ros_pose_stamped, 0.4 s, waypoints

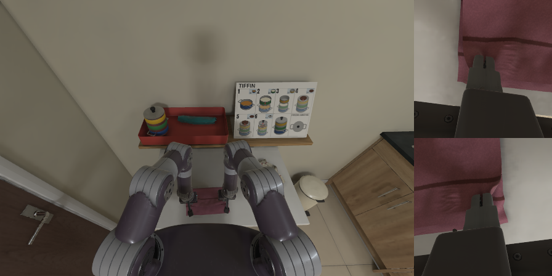R 377 -108 59, 13 3 -99, 6 -100 -3, 2. L 358 98 61, 12 -4 -99, 6 -100 5, 2. Base. Head 0 48. Camera 22 0 1014, 67 0 -74, 0 -100 0
right_pose: {position: {x: 0.3772, y: -0.1077, z: 0.0586}, orientation: {x: -0.997, y: -0.031, z: -0.066, w: 0.015}}
right_gripper: {position: 0.0018}
left_pose: {position: {x: 0.3583, y: 0.0976, z: 0.0606}, orientation: {x: 0.997, y: 0.030, z: 0.061, w: 0.024}}
left_gripper: {position: 0.0015}
base: {forward: 0.0000, left: 0.0000, turn_left: 0.000}
head: {pan: -0.001, tilt: 0.838}

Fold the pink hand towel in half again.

right_pose: {position: {x: 0.3557, y: -0.1083, z: 0.0333}, orientation: {x: -0.997, y: -0.030, z: -0.067, w: 0.016}}
right_gripper: {position: 0.0000}
left_pose: {position: {x: 0.3358, y: 0.0966, z: 0.0344}, orientation: {x: 0.997, y: 0.030, z: 0.060, w: 0.026}}
left_gripper: {position: 0.0000}
